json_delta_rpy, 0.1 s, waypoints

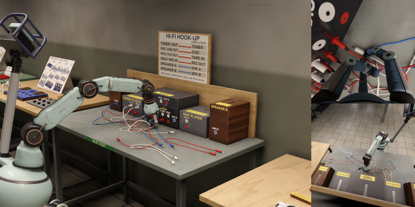R 669 -203 24, 28 2 -96, -96 -9 -28, 29, tips 0 28 102, 17 9 147, -17 10 146. Base. Camera -935 -1950 745, 66 71 -24, 73 -68 0

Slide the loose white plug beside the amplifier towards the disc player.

{"arm": {"position": {"x": 0.6, "y": 1.0, "z": -12.8}, "rotation": {"roll": 0.1, "pitch": -0.2, "yaw": 0.1}, "thumb": {"thumb_x": 0.0, "thumb_y": -0.1, "thumb_z": -0.2}, "index": {"index_x": -0.2, "index_y": -0.2, "index_z": -0.1}, "middle": {"middle_x": -0.3, "middle_y": 0.3, "middle_z": 0.3}}, "base": {"forward": 0.4, "left": 0.0, "turn_left": 0.0}}
